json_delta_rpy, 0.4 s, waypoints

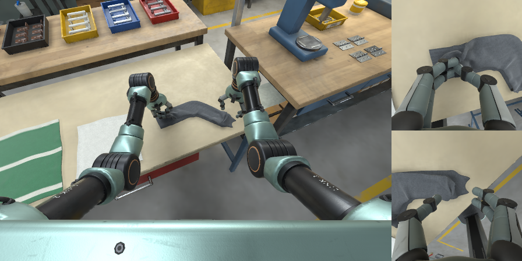R 617 -159 884, 1 3 -100, -44 -90 -3, 58, tips 0 -38 145, 12 37 146, -12 37 147. L 630 147 845, 17 -18 -97, 31 -92 23, 0, tips 0 3 142, 12 -5 145, -12 -7 145. Base. Head 0 58. Camera 124 0 1509, 53 0 -85, 0 -100 0

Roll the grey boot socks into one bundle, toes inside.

{"right": {"position": {"x": 0.2, "y": -0.5, "z": -0.4}, "rotation": {"roll": 0.4, "pitch": -0.5, "yaw": -0.1}, "thumb": {"thumb_x": 0.0, "thumb_y": -0.2, "thumb_z": 0.0}, "index": {"index_x": 0.0, "index_y": 0.3, "index_z": 0.0}, "middle": {"middle_x": 0.0, "middle_y": 0.3, "middle_z": 0.0}}, "left": {"position": {"x": -2.8, "y": -0.1, "z": 0.0}, "rotation": {"roll": -0.9, "pitch": 0.4, "yaw": 1.7}, "thumb": {"thumb_x": 0.0, "thumb_y": -6.0, "thumb_z": -3.0}, "index": {"index_x": 0.0, "index_y": 5.2, "index_z": -3.0}, "middle": {"middle_x": 0.0, "middle_y": 7.9, "middle_z": -3.1}}, "base": {"forward": 0.3, "left": 0.3, "turn_left": 0.0}}
